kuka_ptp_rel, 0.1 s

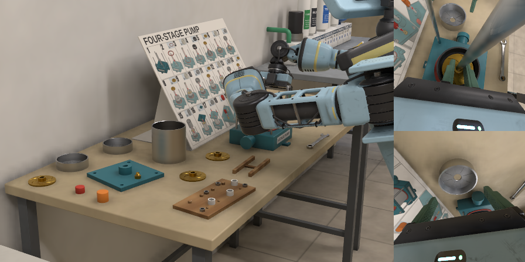R joints 99 49 -63 63 -81 91 -79, 601 -370 68, -1 44 -90, -100 0 1, 110. L joints 103 0 -78 68 -90 57 -29, 547 -180 82, 1 -66 -75, -100 -1 0, 21. Torso joints 392. Base. Camera -227 1583 638, 48 -82 -30, -87 -50 0

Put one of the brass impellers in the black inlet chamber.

L: GRIP(0.0)
